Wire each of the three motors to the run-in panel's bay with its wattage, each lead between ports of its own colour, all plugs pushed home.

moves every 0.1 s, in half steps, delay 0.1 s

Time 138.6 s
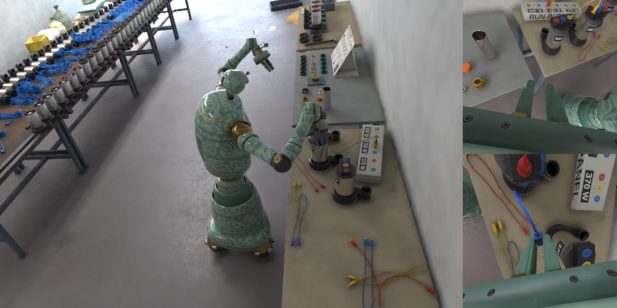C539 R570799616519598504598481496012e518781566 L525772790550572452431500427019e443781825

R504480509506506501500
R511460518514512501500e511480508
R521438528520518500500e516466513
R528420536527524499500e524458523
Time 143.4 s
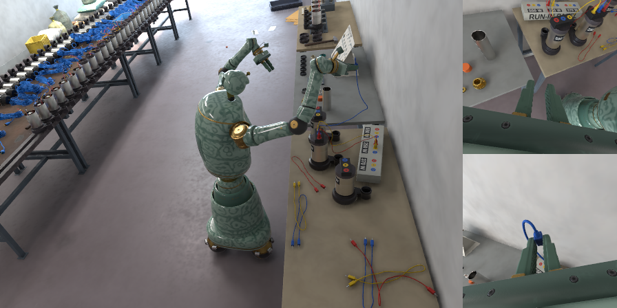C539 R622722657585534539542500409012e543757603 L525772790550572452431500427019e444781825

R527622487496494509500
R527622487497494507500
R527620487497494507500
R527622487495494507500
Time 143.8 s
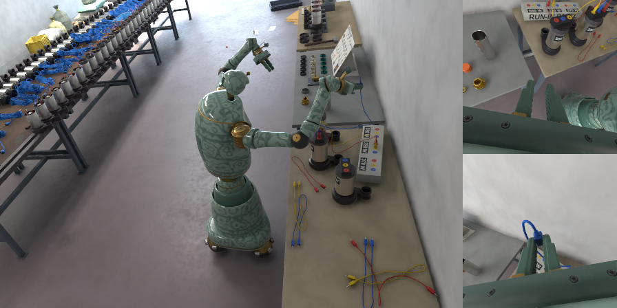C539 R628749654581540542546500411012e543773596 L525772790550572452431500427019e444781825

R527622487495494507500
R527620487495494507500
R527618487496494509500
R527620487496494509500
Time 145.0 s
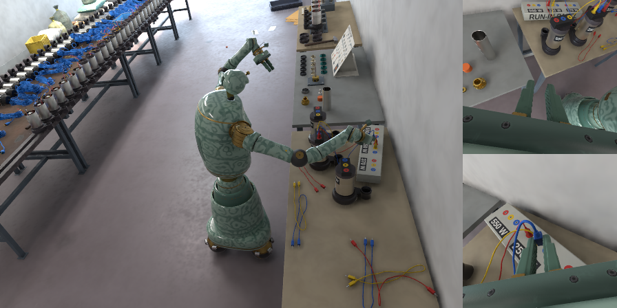C539 R647829647567557548558500418012e541804599 L525772790550572452431500427019e443781825

R513560508
R511550508
R509540508
R506522503
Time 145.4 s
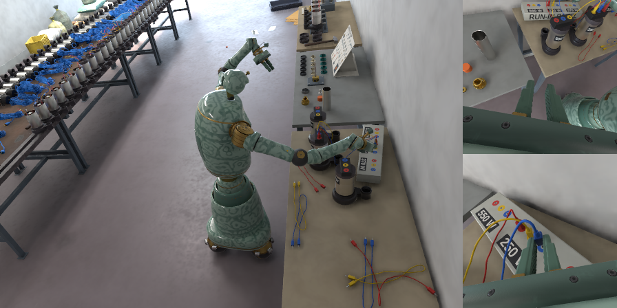C539 R650839648567557547558500418012e542808604 L525772790550572452431500427019e443781825

hold
hold
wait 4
R500496502
hold
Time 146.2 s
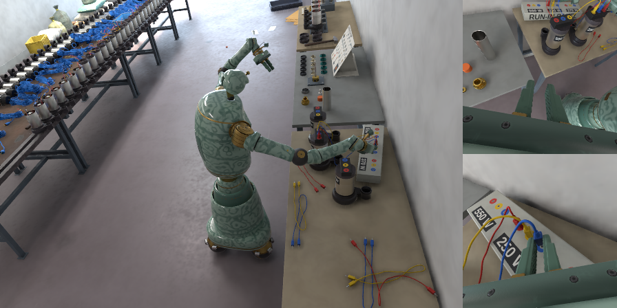C539 R650841648567557547558500418012e543808606 L525772790550572452431500427019e443781825

hold
hold
R500510502
R499520504
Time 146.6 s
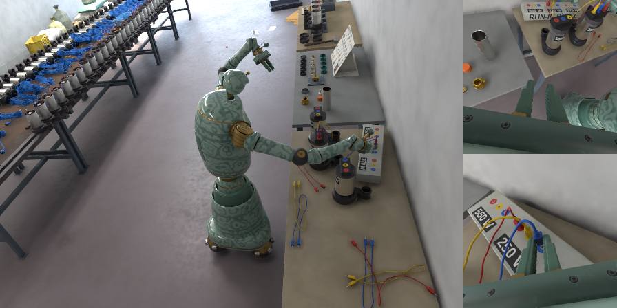C539 R650841649567557547558500418012e543808606 L525772790550572452431500427019e443781825

R499520504
R500514500
R500512498
R498510500
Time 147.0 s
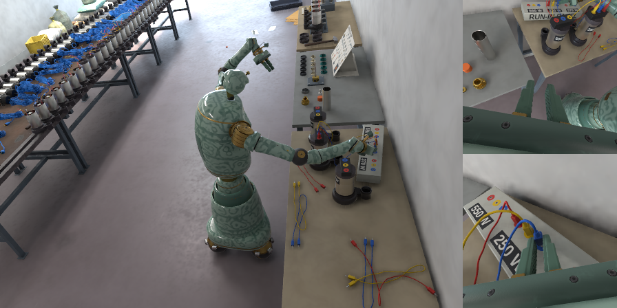C539 R650845649567557547558500418012e543810608 L525772790550572452431500427019e443781825

R498510500
hold
hold
hold
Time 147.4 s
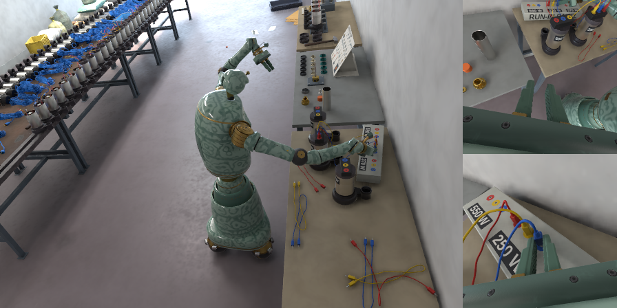C539 R651846649568556547557500418012e543810609 L525772790550572452431500427019e443781825

R496510499500500498500
R496516497503500496500
R498522498500500502500
R500522500494500509500
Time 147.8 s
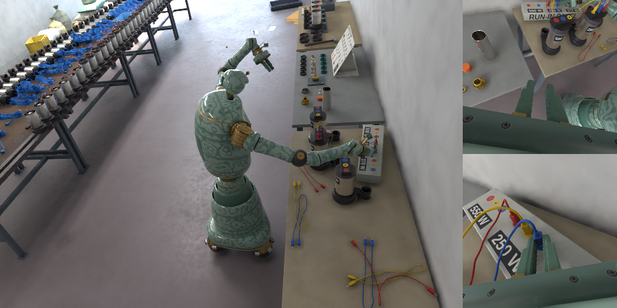C539 R651847649569553548557500418012e542812608 L524772790550572452431500427019e443781825

R500524500
R500526500495498507500
R500526500500498508500
R500524498505500507500
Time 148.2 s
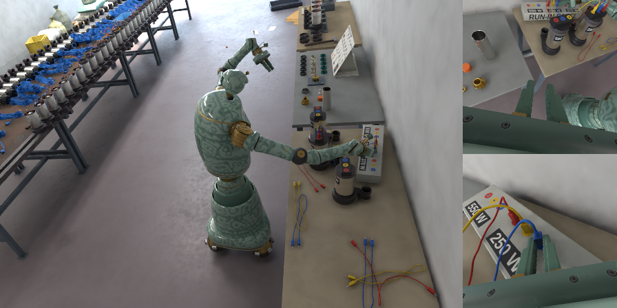C539 R651848649567556548558500418012e543811611 L524772790551572452431500427019e443781825

R498520498502500498500
R498520500499500494500
R498520500493500497500
R498518502490500500500
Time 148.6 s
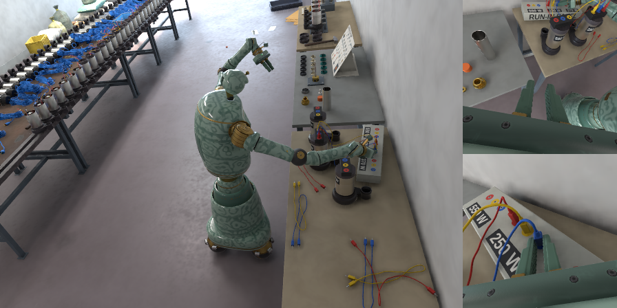C539 R651848649569553549558500418012e542812610 L524772790551572452431500427019e443781825

R498518500493500505500
R498518500499500506500
R496512497503500505500
R496506497502498500500
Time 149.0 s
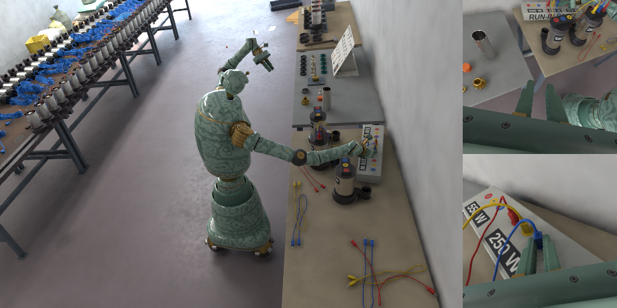C539 R651848649569554548557499418012e542812610 L524772790551572452431500427019e443781825

R494502497500498500500
R494498497500500498500
hold
hold
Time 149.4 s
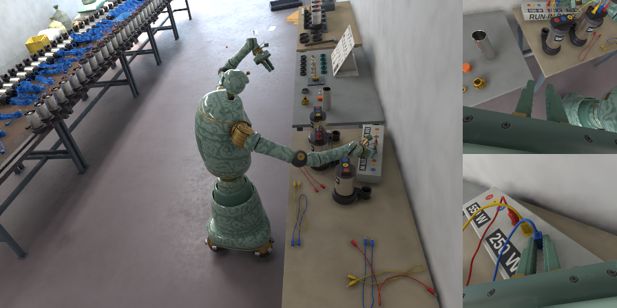C539 R651848649570553549557500418012e541813609 L525772790550572452431500427019e443781825

R494498497500500500510
R494498497500500500508
R494496497
R489494494495498507500
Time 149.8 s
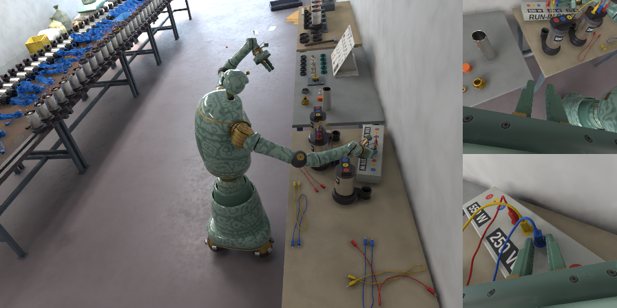C539 R650848649570553549557500418020e541813608 L525772790550572452431500427019e443781825

R478486486489498516500
R471466478484500521500e505460464
R466450475481500527500
R464430475480498529500
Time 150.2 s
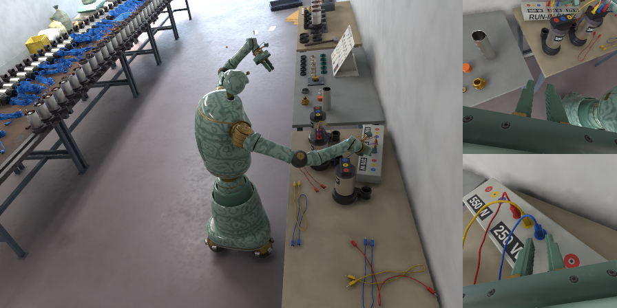C539 R645843646562565544558499418020e541809603 L525772790550572452431500427019e443781825

R458418476478494530500
R442428475474482530500
R428450470473470527500
R418474469473460523500
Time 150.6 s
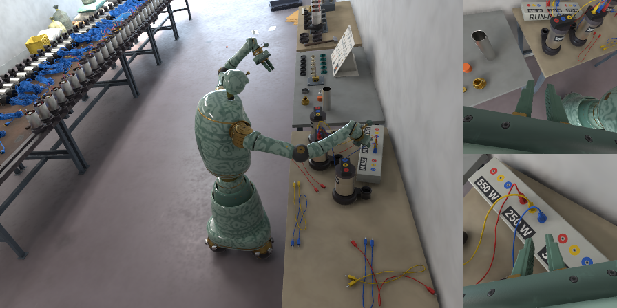C539 R635829640543583535565498424020e543797599 L525772790550572452431500427019e443781825

R412488467472456521500
R409498465470454517500
R407504462471452515500
R408512458469452513500
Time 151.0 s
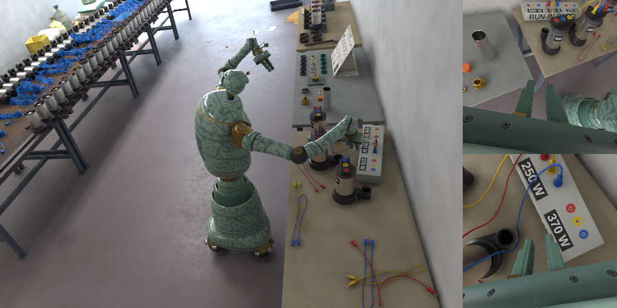C539 R616827633522594526586494449020e540793591 L525772790550572452431500427019e443781825

R408518456470452511500
R409528455468452508500
R411536455467452504500
R414546458467452500500
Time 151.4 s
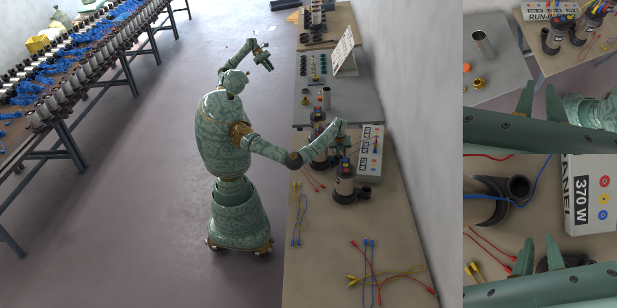C539 R597832623511599508598490483020e533792581 L525772790550572452431500427019e443781825

R418552460468452498500
R421558465468452496500
R424564472471452494500
R437560480475456491500
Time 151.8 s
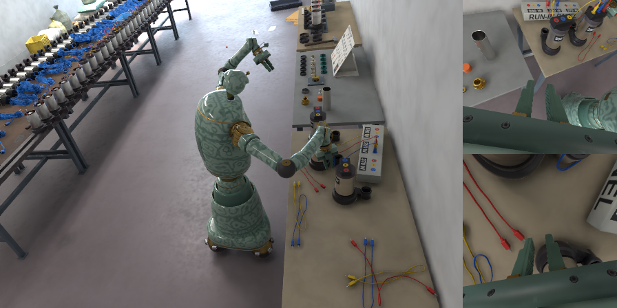C539 R580844615515598489597487520020e523794570 L525772790550572452431500427019e443781825

R446554486479460490500
R459540490485470493500
R473528493489480496500
R486514497494490497500
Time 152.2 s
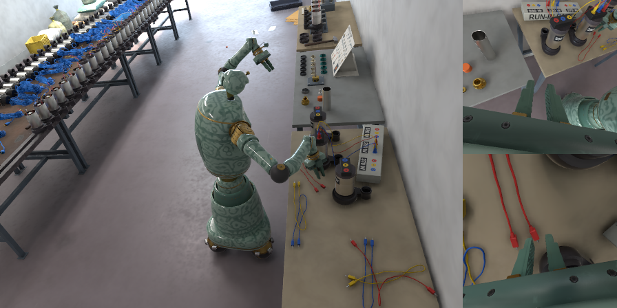C539 R569854612526595480587486547020e514795564 L525772790550572452431500427019e443781825

R496504499
hold
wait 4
R500500500
hold
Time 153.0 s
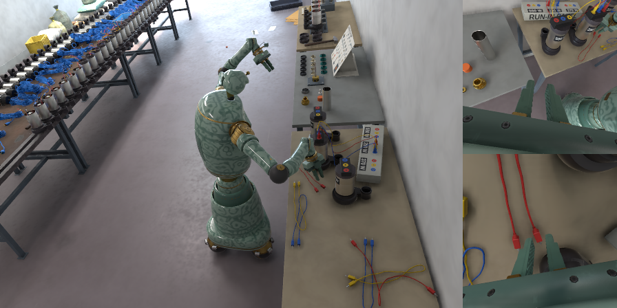C539 R569855612527594480586486549020e513795564 L525772790550572452431500427019e443781825

hold
R498500500
hold
R500502498496500497500
R501504496489500494500
R501506492479500490500
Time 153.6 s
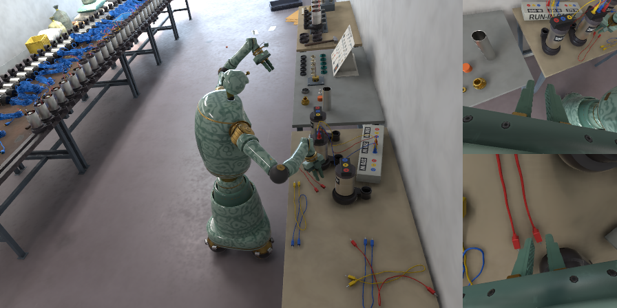C539 R569856612528593478586486549020e513796564 L525772790550572452431500427019e443781825

R502508490474500489500
R502508490472500487500
R502508490472502485500
R502508490472502485500
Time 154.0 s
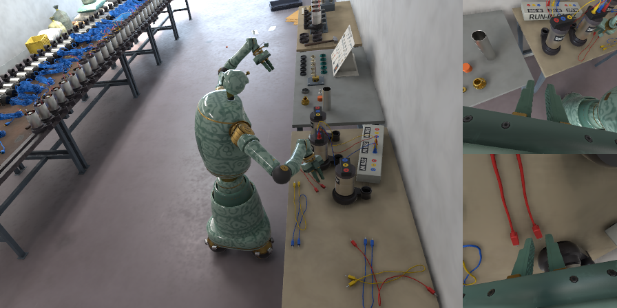C539 R569858610536585461585488552020e516800567 L525772790550572452431500427019e443781825

R501508492472500487500e520520522
R504512491476500487500
R506520489483500491500
R504526489
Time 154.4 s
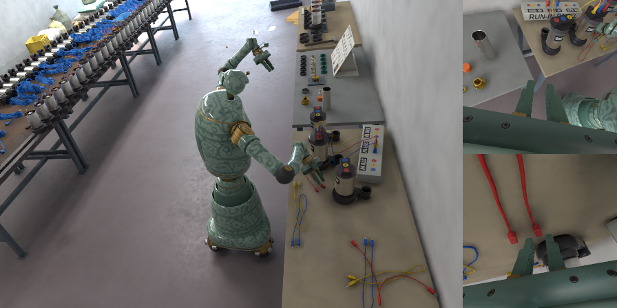C539 R570860608544572446584489553020e520804571 L525772790550572452431500427019e443781825

R506524489498500500500
R505516493
hold
hold
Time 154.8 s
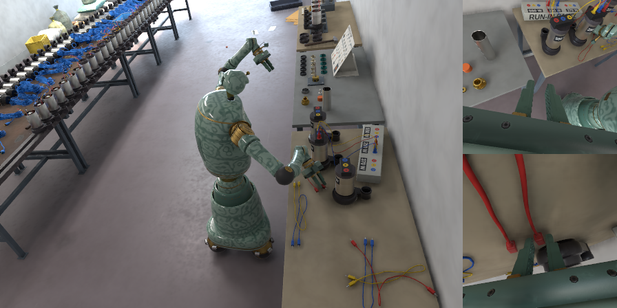C539 R571865606544570444584490553020e520807572 L525772790550572452431500427019e443781825

R498500500500500500480
hold
hold
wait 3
R498478500
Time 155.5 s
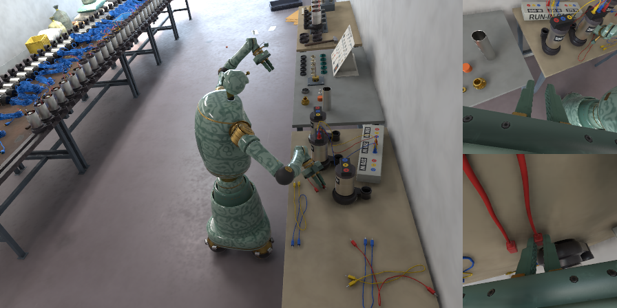C539 R571865606544570444584490553012e520807572 L525772790550572452431500427019e443781825

R494452501502502500500
R479430504511514504500
R464420508521526510500
R450422515528536513500
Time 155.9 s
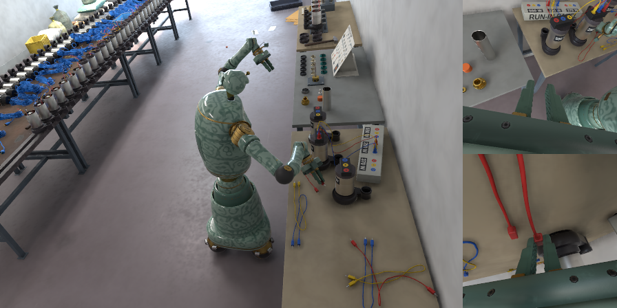C539 R568854607539575446587489547012e520800570 L525772790550572452431500427019e443781825

R443426522534544512500
R447430533537546511500
R453432544537548509500
R463434558537548507500
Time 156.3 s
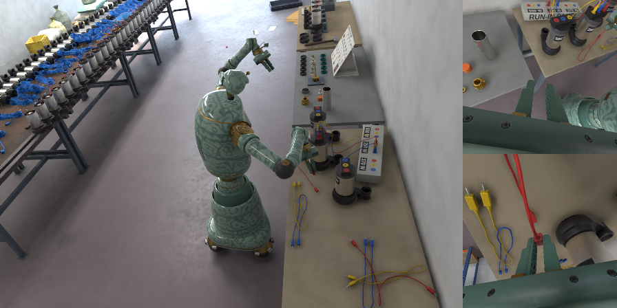C539 R558840611520587456597488520012e520792568 L525772790550572452431500427019e443781825

R473436570538548503500
R481438582537548499500
R487442589537548497500
R494444597536548494500
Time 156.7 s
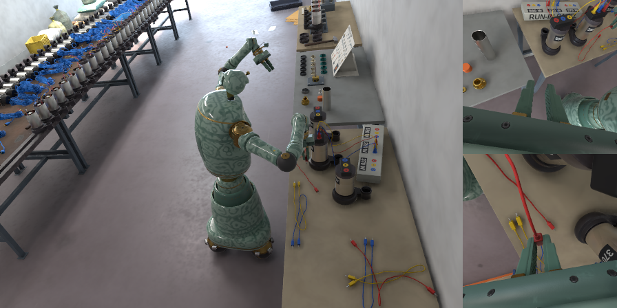C539 R552826626507597476598489482012e525783571 L525772790550572452431500427019e443781825

R499446604534548490500
R504448609533548486500
R509450614534548484500
R515454617532548482500
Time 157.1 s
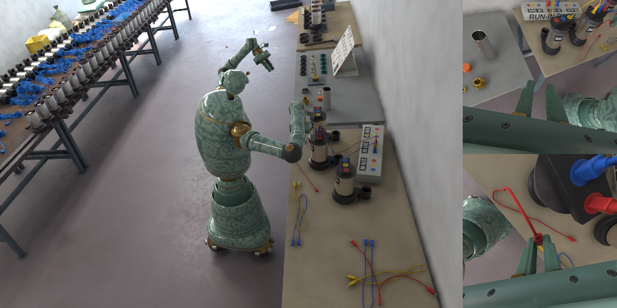C539 R552815647509600498584491447012e533778579 L525772790550572452431500427019e443781825

R519456617528548479500
R521460618527548477500e545472588
R525462619525548474500e541470597
R529466617521548473500e535462608
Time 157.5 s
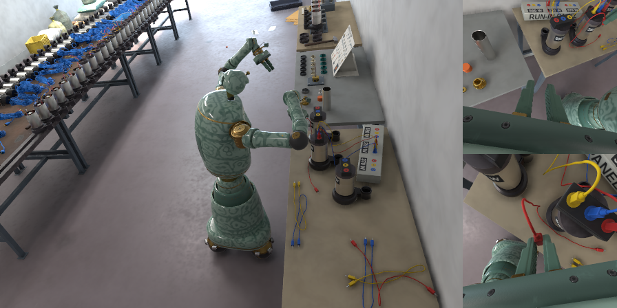C539 R556806672526596511559494420012e542771595 L525772790550572452431500427019e443781825

R533468616520548471500
R540470615516548468500
R545472610512548468500
R550474605510548469500
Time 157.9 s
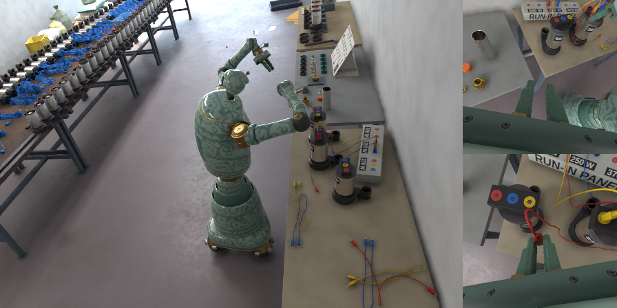C539 R563799696549587510526496403012e548761620 L525772790550572452431500427019e443781825

R557478600508546469500e480476639
R562494583505540472500
R564510559502530478500
R556518529501516486500
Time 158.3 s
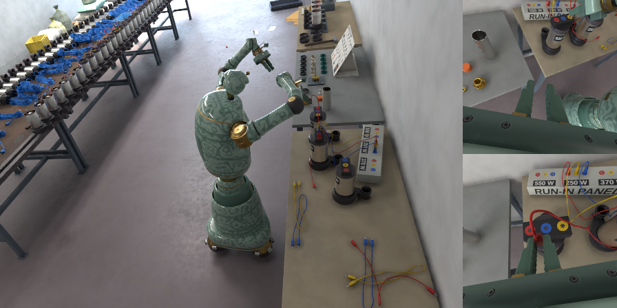C539 R575796717566575493491499400012e545755648 L525772790550572452431500427019e443781825

R542522506
R523516496
hold
hold
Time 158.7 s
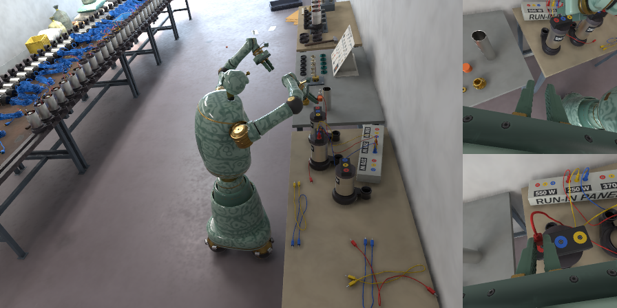C539 R584800720570571489484500401012e544760654 L525772790550572452431500427019e443781825

hold
hold
hold
hold
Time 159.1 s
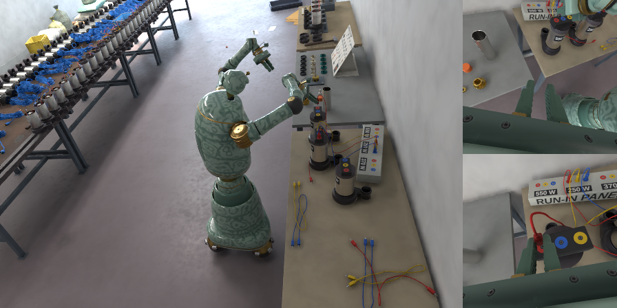C539 R584800720570571489485500401012e544760654 L525772790550572452431500427019e443781825

R498510502
R496520501
R496522501
R498516500
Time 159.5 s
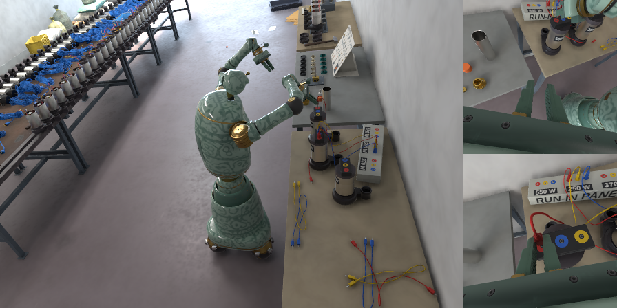C539 R584802720570571489485500401012e545761654 L525772790550572452431500427019e443781825

R498512500
R498510500
R498506500
hold
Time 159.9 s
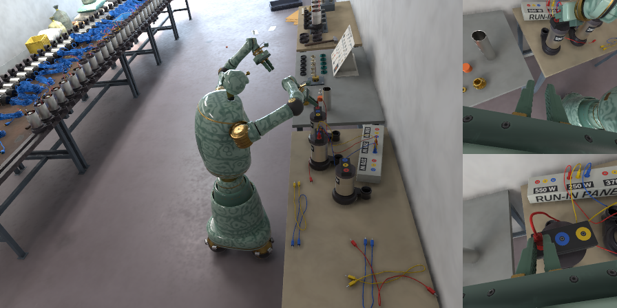C539 R584805720570570489484500401012e545763654 L525772790550572452431500427019e443781825

hold
R500510500
R500516500501500504500
R500520498
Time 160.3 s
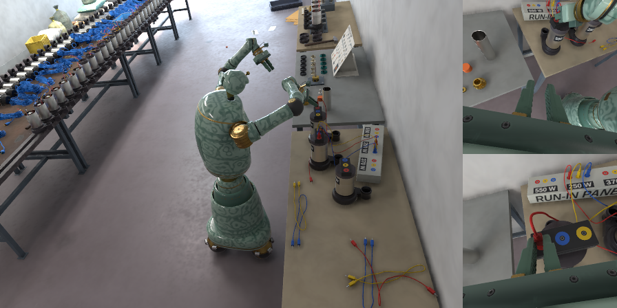C539 R584806721570570489484500401012e545763654 L525772790550572452431500427019e443781825

R502522498501500506500
R502526498
R502528498
hold
